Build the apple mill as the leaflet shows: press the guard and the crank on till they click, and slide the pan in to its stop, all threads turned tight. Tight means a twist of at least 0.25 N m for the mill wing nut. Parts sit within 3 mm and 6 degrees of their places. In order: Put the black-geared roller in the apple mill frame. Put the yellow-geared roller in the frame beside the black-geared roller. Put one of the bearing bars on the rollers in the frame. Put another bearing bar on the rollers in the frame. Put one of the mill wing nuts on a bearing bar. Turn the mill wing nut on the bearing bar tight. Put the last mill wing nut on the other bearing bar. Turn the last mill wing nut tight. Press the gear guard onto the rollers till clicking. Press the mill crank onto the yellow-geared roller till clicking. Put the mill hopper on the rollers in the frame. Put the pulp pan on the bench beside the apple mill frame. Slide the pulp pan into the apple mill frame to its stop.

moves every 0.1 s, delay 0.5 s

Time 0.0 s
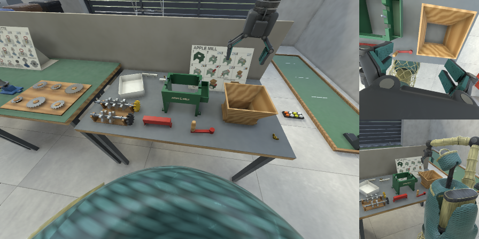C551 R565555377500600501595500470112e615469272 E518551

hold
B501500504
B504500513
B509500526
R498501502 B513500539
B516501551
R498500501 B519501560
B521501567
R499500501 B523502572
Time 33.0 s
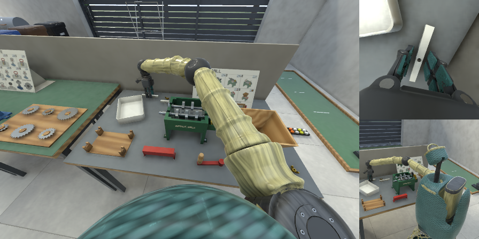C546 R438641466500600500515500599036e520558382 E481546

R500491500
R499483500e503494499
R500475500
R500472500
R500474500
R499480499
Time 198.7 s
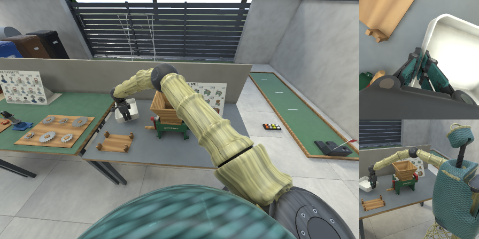C546 R395670425499600500460499591003e486558368 E481546

R507499491500482500500
R507500490500482500500
R507499490500482501500
R507499490500481501500
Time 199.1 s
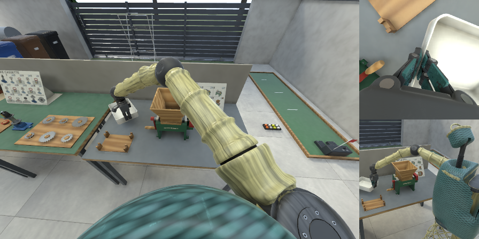C546 R397666422499600500437499578003e491553370 E481546

R508500490500481500500
R508500491500482500500
R507500491500482501500e509495503
R507500490500481501500
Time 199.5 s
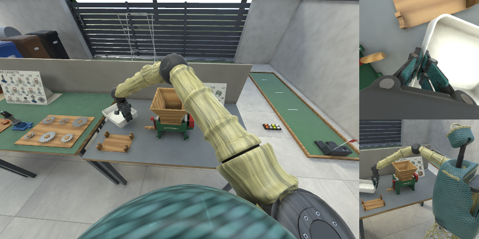C546 R400666418499600500417499556003e495551372 E481546

R508500490500481500500
R508500491500482501500
R507500490500482501500
R507499490500481501500
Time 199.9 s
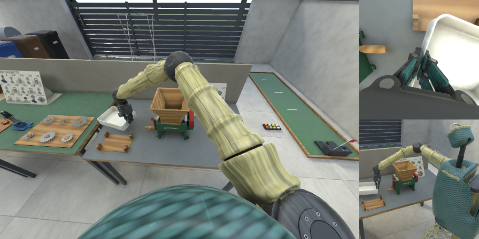C546 R404666414499600499405500530003e500549374 E481546

R507500490500481501500
R507500491500482501500
R507500491500482500500
R507499490499482500500
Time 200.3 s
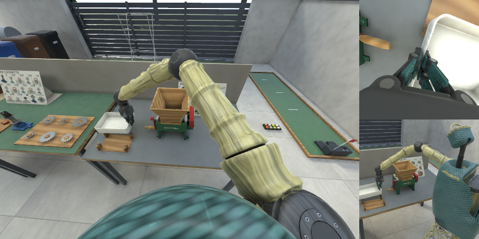C546 R407667410499600499400499501003e504547375 E481546

R507500490499482501500
R507500489499481501500
R506500489500481501500
R506500490500482500500
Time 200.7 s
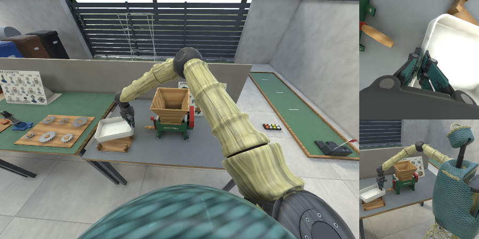C546 R410667406499600499404499472003e509547377 E481546

R506500490499482500500
R506500489499481501500e507501503
R506500488499481501500e507499502
R505500488499482501500e506500502
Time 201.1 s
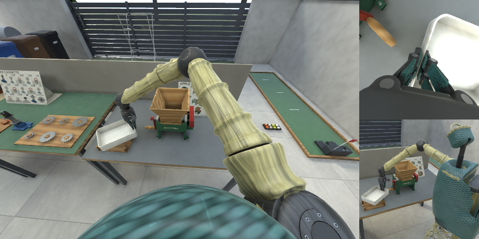C546 R413667401500600499416499445003e513547378 E481546

R504500488499482500500
R505500489499482500500
R505500488499481501500
R504500487499481501500
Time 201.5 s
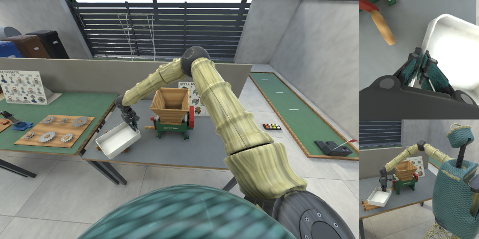C546 R416668396500600499436500423003e516546379 E481546

R504500487499481500500
R503501487499482500500
R503501487499482500500
R503500487499482500500
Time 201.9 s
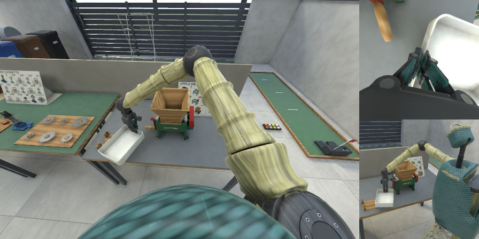C546 R419668392501600499460500408003e518546380 E481546

R502500486498482500500
R502501485498481500500
R502501486499481500500
R502500485499481500500
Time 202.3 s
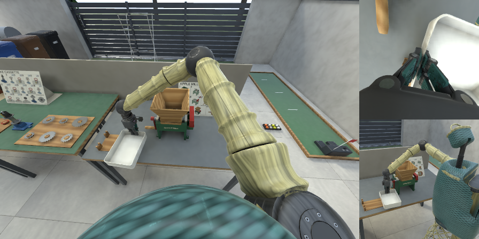C546 R420669386501600499489499401003e521547380 E481546

R501500485499482500500
R500501484499482500500
R500501484499481500500
R499500484499481500500
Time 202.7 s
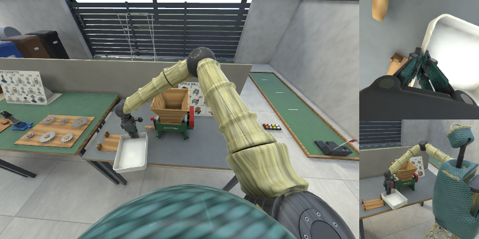C546 R421669380502600499518499402003e522548381 E481546

R499500483499482499500
R499501483499482499500
R498501482499481500500
R497501482499481500500
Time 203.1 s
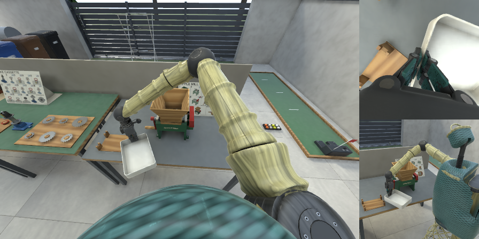C546 R421670373502600500545499411003e522548381 E481546

R497500482499482499500
R496500481499482499500
R495501481499481500500
R496501481499481500500
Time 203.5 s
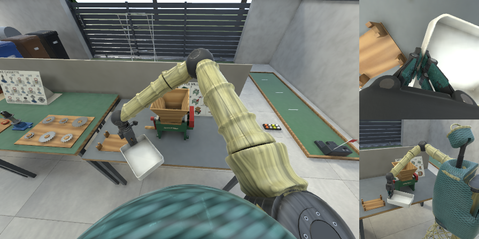C546 R421670366502600500569499428003e521549381 E481546

R497501481500482499500
R497501481500482499500e488497496
R497501481499481499500
R497500482499481499500
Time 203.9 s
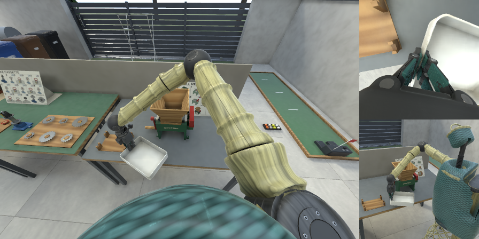C546 R420671358502600500587499451003e518549380 E481546

R499501483500481499500
R500501484500482500500
R500501483499482500500
R501501483500481499500
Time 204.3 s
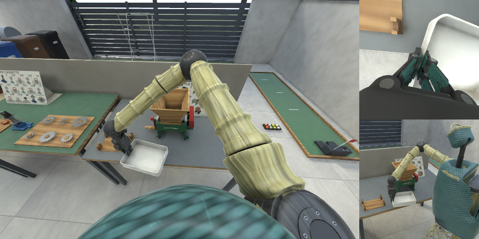C546 R418672350502600501598499478003e514550379 E481546

R502501485500481499500
R503501485500482499500
R504501486500482499500
R505501487500481499500
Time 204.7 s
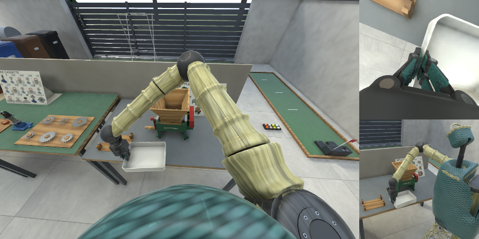C546 R418672342501600502600499507003e512550379 E481546

R507501488500481499500
R509501489500482499500
R511501491500482499500
R512502492500483499500
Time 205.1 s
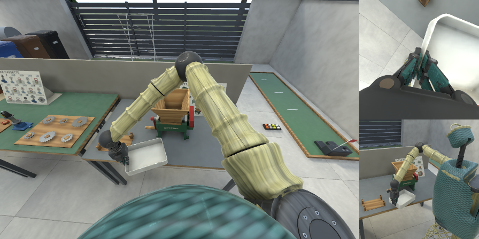C546 R419673336501600502593499536003e510550378 E481546

R508501495500489499500
hold
hold
hold
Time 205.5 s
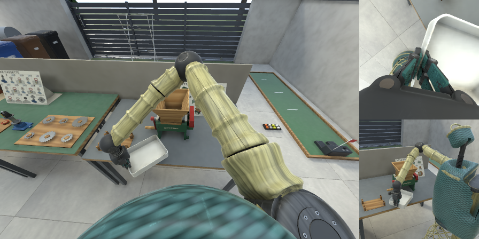C546 R422674331500600502579498561003e509550378 E481546

R507500498501492500500
R516501496501484500500
R522502496501481500500
R524502498500481499500
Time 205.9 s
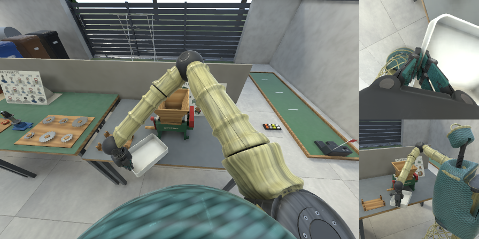C546 R425675329500600502570498571003e511550378 E481546

R526502498500481499500
R529502498500482499500
R533503498500482499500
R539504498501482499500
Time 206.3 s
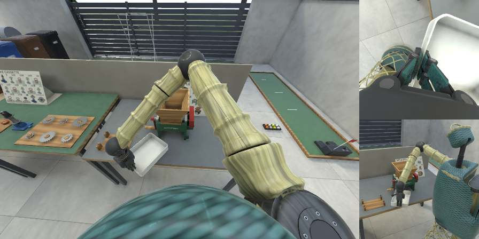C546 R429675328499600503558498582003e512549379 E481546

R546504498501485499500e532495506
R551504499500488499500e538497506
R549505499500492499500e536496505
R543505499
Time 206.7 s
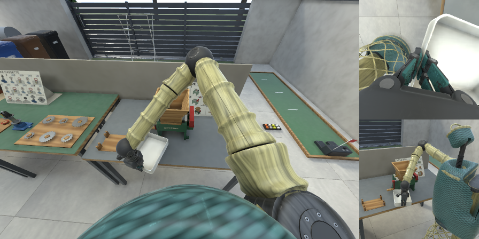C546 R441677327499600502532499595003e520547380 E481546

R536504499501499499500
R530503500
R523504500501499499500
R515506500
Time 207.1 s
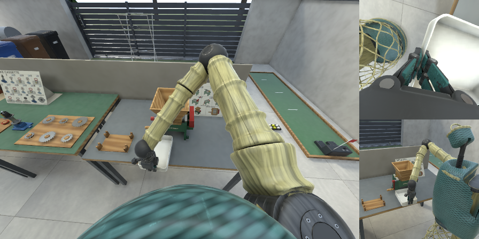C546 R461679327498600502510499600003e534545383 E481546

R507509500500499500500e508509503
R502509500
R500505500501500500500
hold
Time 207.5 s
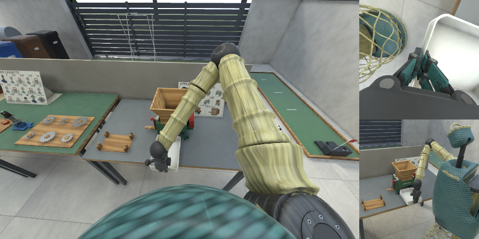C546 R477681327499600502508498600003e546544384 E481546

hold
hold
hold
R502502508
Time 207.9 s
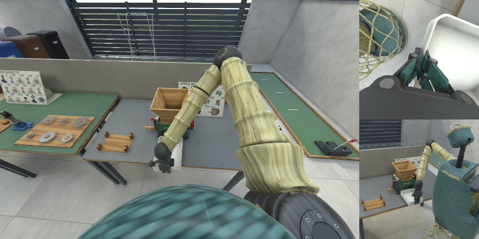C546 R480685327498600501506499600003e550548384 E481546

R504505516501499500500
R504505520
R503504520e511497500
R502503522e510499499
R502503524
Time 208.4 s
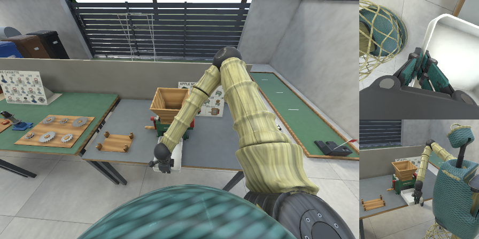C546 R480685327498600502506499600003e549548385 E481546

R501502525
R501502521499500500532
R500501513
R500501504
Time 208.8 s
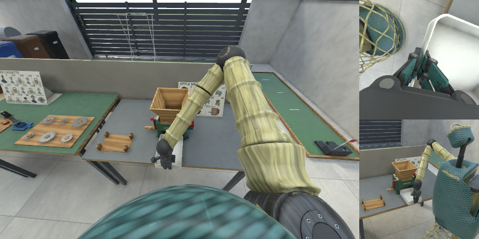C546 R481687335498600501505499600003e553547384 E481546

hold
R500500501501500500500
R500499507504501500500
R501498514508501499500e498499500
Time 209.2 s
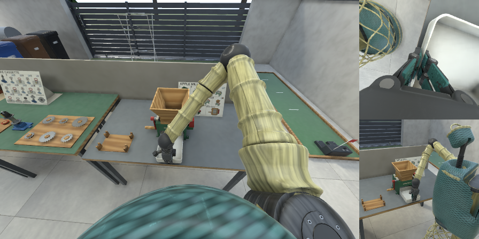C546 R482688345499600501506499600009e557545384 E481546

R501498520512501498500
R501498524514500499500
R501498526516500499500
R502498527518500499500e490501501
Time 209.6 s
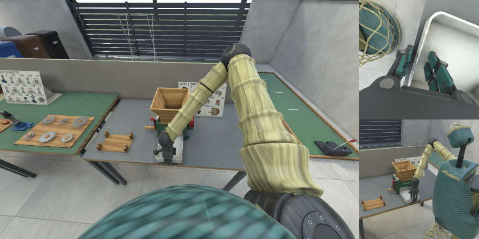C546 R482689347499600502506499600038e557545384 E481546

R502498527518500499500e489505501
R502498527518500498500e486506501
R501498526517500498500
R501498524516500499500
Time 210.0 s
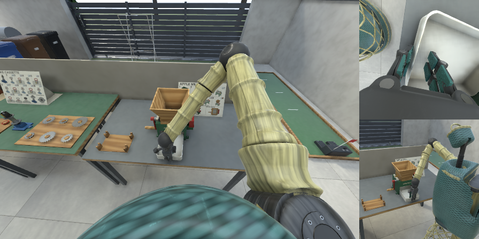C546 R482688355500599517506483598038e555544384 E481546

R501498521513500499500
R501499518509500499500
R501499515e500502500
R501499513
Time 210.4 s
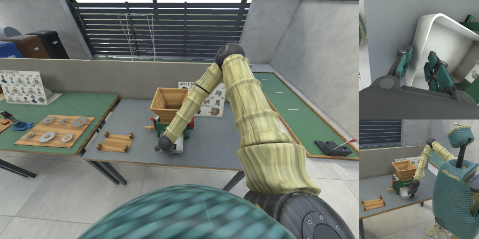C546 R483687367502591542506458591038e550545384 E481546

R501500511
R501500509
R500500508
R500499507
